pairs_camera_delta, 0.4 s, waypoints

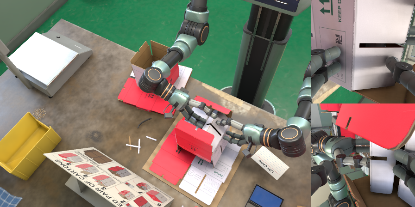R 175 53 985, 82 57 3, -25 30 92, 82, tips 0 -50 146, 12 49 147, -12 49 147. L 247 94 1021, -68 -9 73, -53 -63 -57, 60, tips 0 39 145, 12 -38 146, -12 -38 146. Base. Camera 1151, -12 -51 -85

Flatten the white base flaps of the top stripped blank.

R: position x=+4 y=+4 z=+1 grip=+1 thumb thumb_x=+0 thumb_y=+0 thumb_z=+0 index index_x=+0 index_y=+1 index_z=-1 middle middle_x=+0 middle_y=+0 middle_z=+0 | L: position x=+0 y=+0 z=+0 grip=+1 thumb thumb_x=+0 thumb_y=+0 thumb_z=+0 index index_x=+0 index_y=+0 index_z=+0 middle middle_x=+0 middle_y=-1 middle_z=+0
